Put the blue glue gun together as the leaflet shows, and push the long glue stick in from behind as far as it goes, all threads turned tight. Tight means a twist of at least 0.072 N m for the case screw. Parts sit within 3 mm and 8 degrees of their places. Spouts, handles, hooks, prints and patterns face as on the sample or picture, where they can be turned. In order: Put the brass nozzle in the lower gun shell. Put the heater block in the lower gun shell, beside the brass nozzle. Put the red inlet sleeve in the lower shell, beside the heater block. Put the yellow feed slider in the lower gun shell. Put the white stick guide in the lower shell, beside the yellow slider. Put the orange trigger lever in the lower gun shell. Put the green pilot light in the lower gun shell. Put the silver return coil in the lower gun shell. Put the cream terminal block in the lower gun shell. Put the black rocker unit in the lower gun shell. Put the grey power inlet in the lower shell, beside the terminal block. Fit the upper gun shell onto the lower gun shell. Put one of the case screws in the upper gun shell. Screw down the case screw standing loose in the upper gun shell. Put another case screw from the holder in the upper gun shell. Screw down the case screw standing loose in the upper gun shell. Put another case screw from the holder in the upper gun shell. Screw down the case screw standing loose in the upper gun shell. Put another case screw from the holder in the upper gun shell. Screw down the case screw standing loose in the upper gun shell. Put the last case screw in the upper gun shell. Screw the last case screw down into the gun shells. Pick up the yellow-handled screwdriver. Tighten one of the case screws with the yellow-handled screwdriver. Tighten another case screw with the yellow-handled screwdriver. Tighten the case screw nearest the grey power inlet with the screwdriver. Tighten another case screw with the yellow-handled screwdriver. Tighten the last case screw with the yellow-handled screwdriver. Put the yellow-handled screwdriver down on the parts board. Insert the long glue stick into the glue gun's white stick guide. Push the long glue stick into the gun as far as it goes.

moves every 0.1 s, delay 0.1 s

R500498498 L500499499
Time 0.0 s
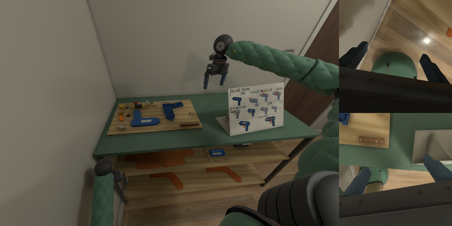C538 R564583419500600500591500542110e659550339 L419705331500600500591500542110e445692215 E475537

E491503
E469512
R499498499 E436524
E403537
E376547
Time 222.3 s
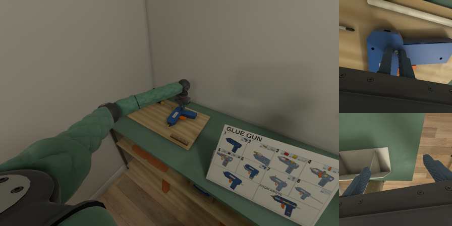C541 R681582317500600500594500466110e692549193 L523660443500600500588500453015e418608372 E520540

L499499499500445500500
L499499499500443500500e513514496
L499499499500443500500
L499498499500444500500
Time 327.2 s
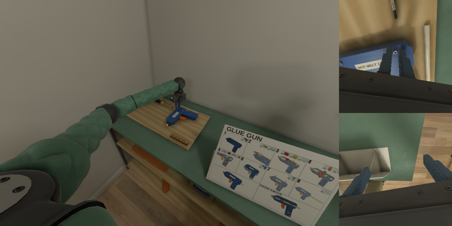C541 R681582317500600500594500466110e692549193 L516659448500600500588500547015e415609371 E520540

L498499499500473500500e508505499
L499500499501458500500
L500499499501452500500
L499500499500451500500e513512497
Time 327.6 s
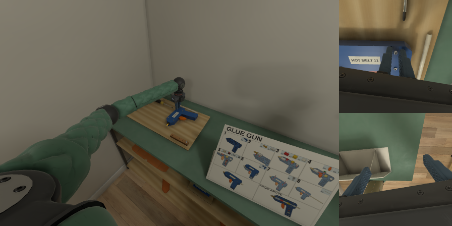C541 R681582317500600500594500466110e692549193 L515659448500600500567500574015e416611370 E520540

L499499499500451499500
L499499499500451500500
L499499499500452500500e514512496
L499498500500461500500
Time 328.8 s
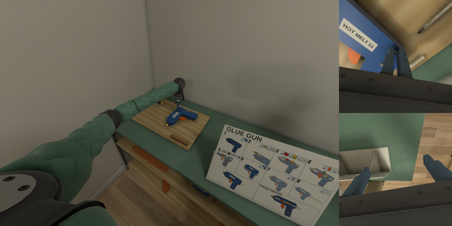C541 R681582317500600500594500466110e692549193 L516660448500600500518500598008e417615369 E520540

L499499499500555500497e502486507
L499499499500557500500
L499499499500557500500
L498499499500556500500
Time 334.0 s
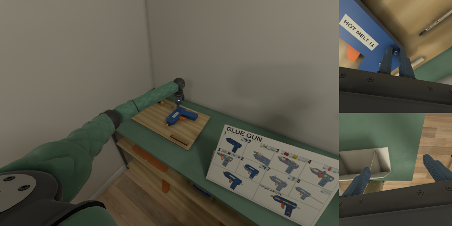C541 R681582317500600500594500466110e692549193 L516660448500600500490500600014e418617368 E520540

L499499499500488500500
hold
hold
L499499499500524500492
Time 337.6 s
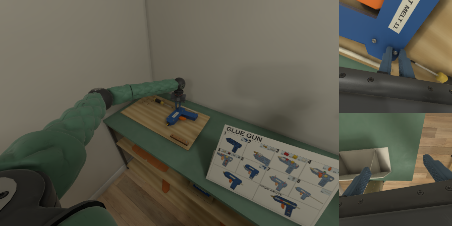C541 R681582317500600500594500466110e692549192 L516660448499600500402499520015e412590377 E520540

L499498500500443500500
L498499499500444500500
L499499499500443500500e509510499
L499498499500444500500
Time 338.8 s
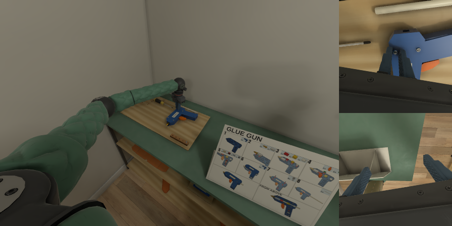C541 R681582317500600500594500466110e692549192 L516660448500600500567500426015e413600374 E520540

L498499500500443500500e510511498
L499499500500444500500
L499499499500443500500
L500499498500443500500e512513497
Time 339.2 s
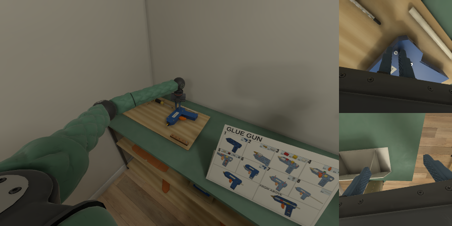C541 R681582317500600500594500466110e692549193 L515660449500600500600500499015e413605372 E520540

L499498499500443500500
L498499499500443500500
L498499500500443500500e512513497
L499499500500444500500
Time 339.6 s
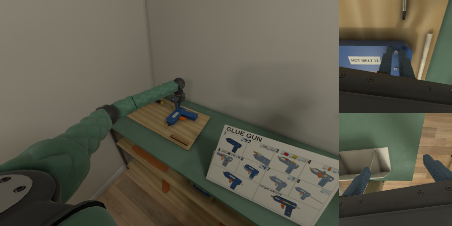C541 R681582317500600500594500466110e692549193 L515660448500600500567500574015e415611370 E520540

L499499500501443500500
L500499499500443500500e515515496
L499499499500447500500
L499498499500466500500
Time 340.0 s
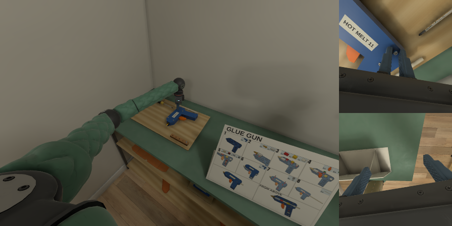C541 R681582317500600500594500466110e692549193 L516660448500600500491500600015e418617368 E520540

L499499498500488500500
hold
hold
L499499500500523500492
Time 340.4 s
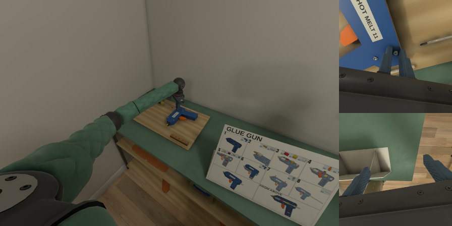C541 R681582317500600500594500466110e692549193 L516660448500600500461500592015e419619367 E520540

L499499500500546500500e501485508
L499498500500555500500
L498498499500557500500
L498498499500557499500e501487506
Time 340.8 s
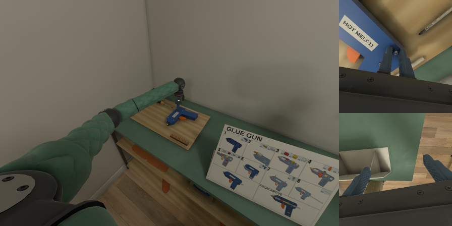C541 R681582317500600500594500466110e692549193 L516660448500600500514500599015e417614369 E520540

L498499499500556499500
L499499500500556500500
L499499499500556500500e505487507
L499499499500557500497
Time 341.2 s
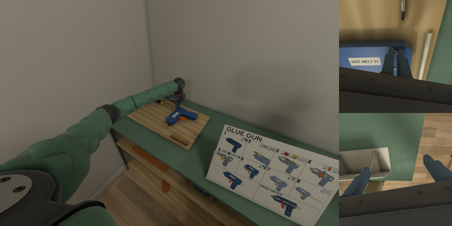C541 R681582317500600500594500466110e692549193 L516660448500600500583500556008e415609371 E520540

L499499499500557500500
L499499499500556500500
L499499499500557499500e505489506
L499499499500556500500
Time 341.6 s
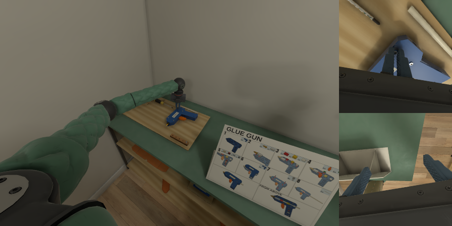C541 R681582317500600500594500466110e692549193 L516660448500600500597500476007e413604373 E520540

L499499499500556500500
L499499500500556500500
L498499500500556500500e507490505
L498499500500556500500
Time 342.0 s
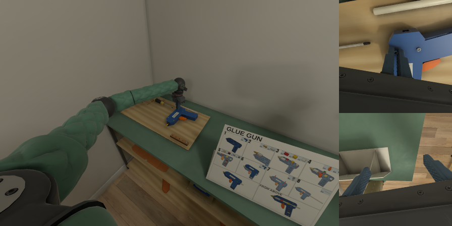C541 R681582317500600500594500466110e692549193 L516660448500600500547500412007e412599374 E520540

L498499500500556500500
L499499499500557500500
L499499499500556500500e507492504
L499499499500557500500
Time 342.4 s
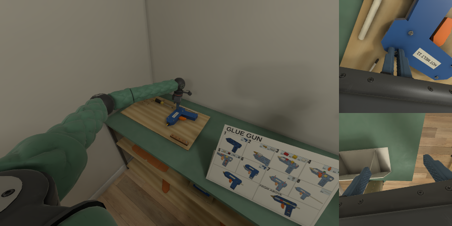C541 R681582317500600500594500466110e692549193 L516660448500600500467500406007e412596375 E520540

L499499499500557500500
L499499499500557500500
L499499499500556500500e508493504
L499499499500556500500
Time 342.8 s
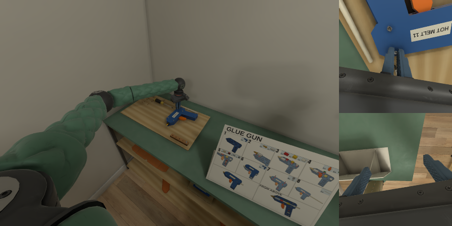C541 R681582317500600500594500466110e692549193 L516660448499600500408499461007e412592376 E520540

L499499499500557500500
L499499499500557500500
L499499499500549500507e508495503
L499499499500509500500
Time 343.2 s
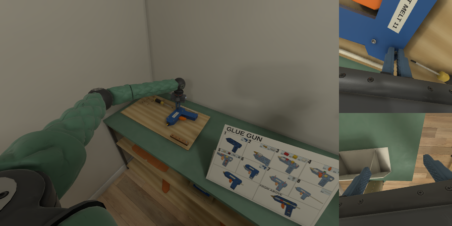C541 R681582317500600500594500466110e692549193 L516660448499600500410499543007e411589377 E520540

L498499500500468500500
L498499499500448500500
L499499499500443499500e508508500
L499498499500443499500
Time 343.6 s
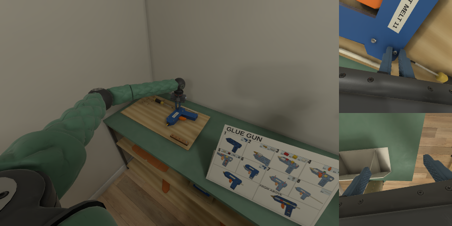C541 R681582317500600500594500466110e692549193 L515660448499600500402499520014e411590377 E520540

L499497500500443500500
L499498499500443500500
L499499499500444500500e510509500
L499499499500443500500
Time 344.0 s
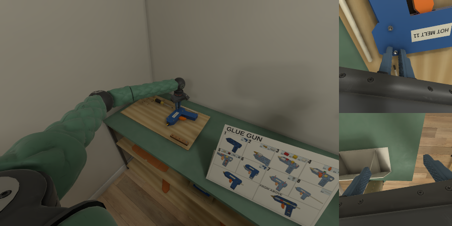C541 R681582317500600500594500466110e692549192 L516660448500600500419500441014e411593376 E520540

L499498500500443500500
L499499499500443500500e510510499
L499499499500443500500
L499498499500443500500
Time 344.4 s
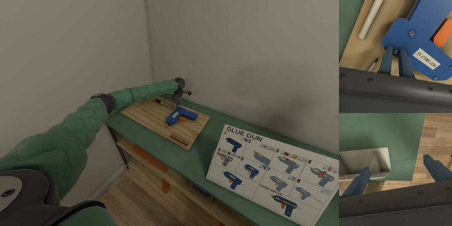C541 R681582317500600500594500466110e692549192 L515660448500600500490500400014e412596375 E520540

L499499499500444500500e510511499
L499499500500444500500
L499499500500444500500
L498499499500443500500e510511498
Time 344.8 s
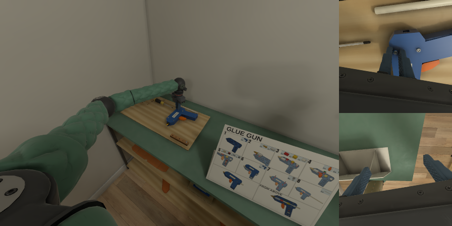C541 R681582317500600500594500466110e692549193 L516660448500600500567500426014e413600374 E520540

L498499499500443500500
L499498500500444500500
L499499499500443500500e511513498
L499499499500444500500
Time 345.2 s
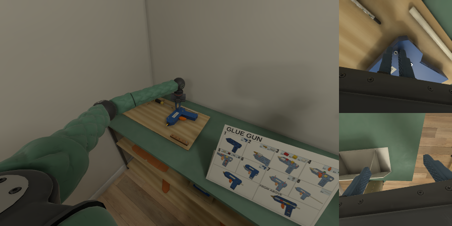C541 R681582317500600500594500466110e692549192 L516660448500600500600500500014e414605372 E520540

L499499500500443500500
L499499499500444500500e513513497
L499499499501444500500
L499498499501443500500
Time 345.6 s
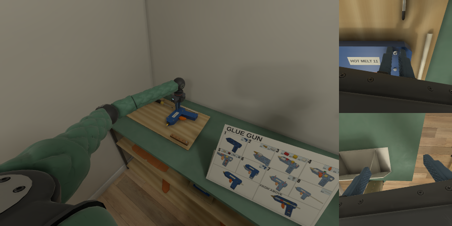C541 R681582317500600500594500466110e692549193 L516660448500600499568500574014e415610371 E520540

L499500499500443500500e514514496
L499499499500443500500
L499499500500447500500
L499499499500467500500e511507499
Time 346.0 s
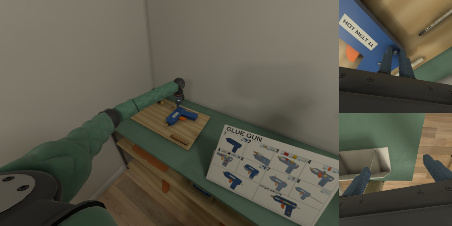C541 R681582317500600500594500466110e692549193 L516660448500600500490500600014e418616368 E520540

L499498499500488500500
hold
hold
L499499499500523500492
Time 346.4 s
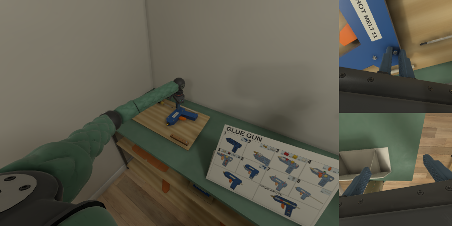C541 R681582317500600500594500466110e692549193 L516660448500600500461500592014e418618367 E520540

L499499499500546500500
L498498500500556500500
L498498500500556500500e501484508
L499498500500557499500
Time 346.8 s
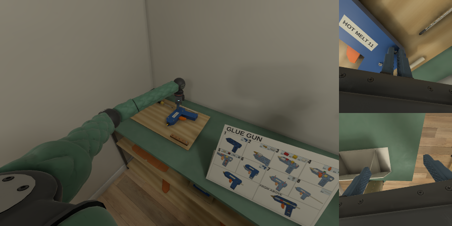C541 R681582317500600500594500466110e692549193 L516660448500600500514500599008e417615369 E520540

L499498499500557499497
L499498499500557500500e503487506
L498498499500556500500
L499498500500556500500
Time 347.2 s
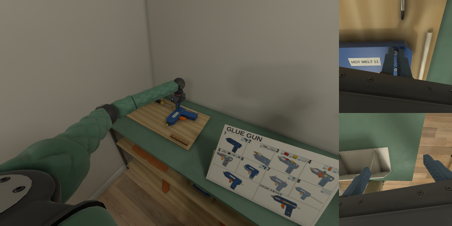C541 R681582317500600500594500466110e692549193 L516660448500600500583500556008e414608371 E520540

L499498499500557500500e505489506
L499498499500557500500
L499498499500556499500
L499498499500556500500e507490505
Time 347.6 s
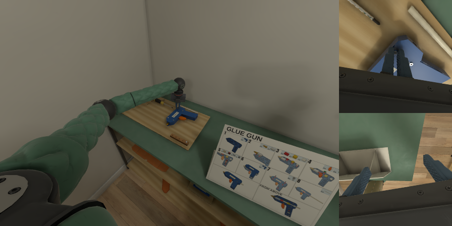C541 R681582317500600500594500466110e692549193 L516660448500600500597500476008e413603373 E520540

L499498500500555500500
L499498500500556500500
L498498499500556500500e507492505
L498498499500557500500
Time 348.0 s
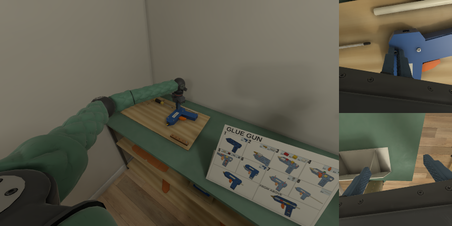C541 R681582317500600500594500466110e692549192 L516660448500600500548500412008e412599374 E520540

L498498499500558500500
L499498499500557500500e508493504
L499498499500556500500
L499498500500557500500
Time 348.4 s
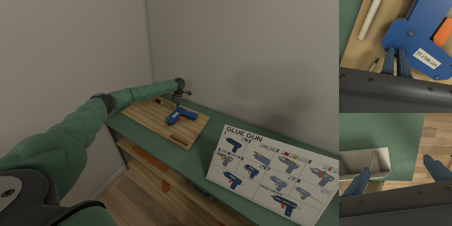C541 R681582317500600500594500466110e692549192 L515660448500600500467500406008e412595375 E520540

L499498500500556500500e510493505
L499498499500556500500
L499498499500557499500
L499499499500556500500e508495503
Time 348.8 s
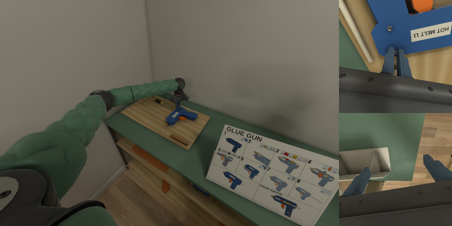C541 R681582317500600500594500466110e692549192 L516660448499600500408499461008e411591376 E520540

L499498500500557500500
L499498500500557500500
L499498499500549500507e508496503
L499498499500511500500
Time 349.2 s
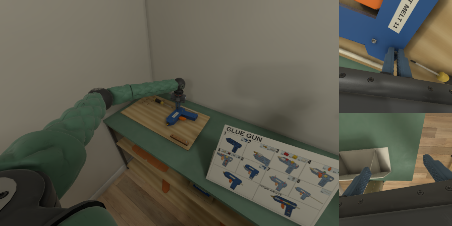C541 R681582317500600500594500466110e692549192 L516660448499600500409499541008e411589377 E520540

L499498499500469500500
L499498499500448499500e508508500
L498499499500443500500
L498498499500444500500
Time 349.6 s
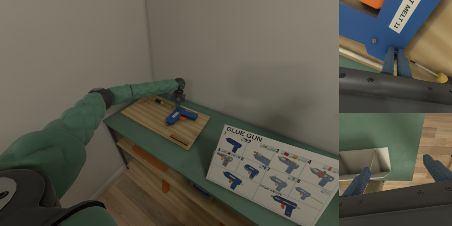C541 R681582317500600500594500466110e692549192 L516660448500600500402500519007e411589377 E520540

L499499499500443500500
L499498500500443500500e510508500
L499499499500443500500
L499498499500443500500
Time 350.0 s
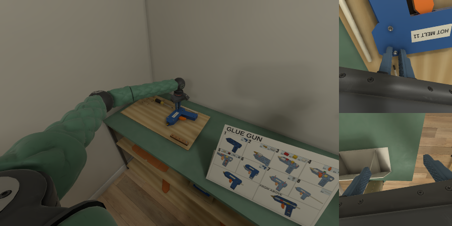C541 R681582317500600500594500466110e692549192 L515660448500600499420499440015e412592376 E520540

L499499499500445500500e509510499
L499499500500443500500
L499499499500444500500
L499499499500445500500e510510499
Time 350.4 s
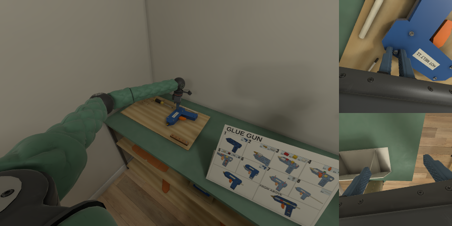C541 R681582317500600500594500466110e692549192 L516660448500600500491500400015e412596375 E520540

L499498499500444500500
L499499499500443500500
L499500499500443500500e510511499
L499498500500443500500
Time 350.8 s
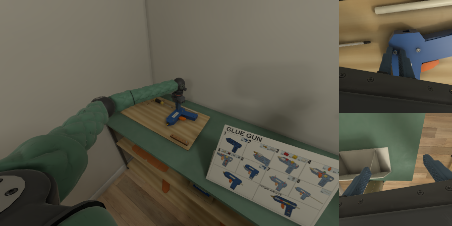C541 R681582317500600500594500466110e692549192 L516660448500600500567500426015e412600374 E520540

L498498500500444500500
L499499499500444500500
L499499499500444500500e511511498
L499499499500445500500
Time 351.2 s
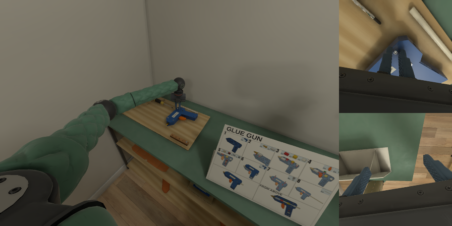C541 R681582317500600500594500466110e692549193 L515660448500600500600500501015e413605372 E520540

L499498500500445500500
L499499499500443500500e512513497
L499499499500442500500
L498498500500444500500
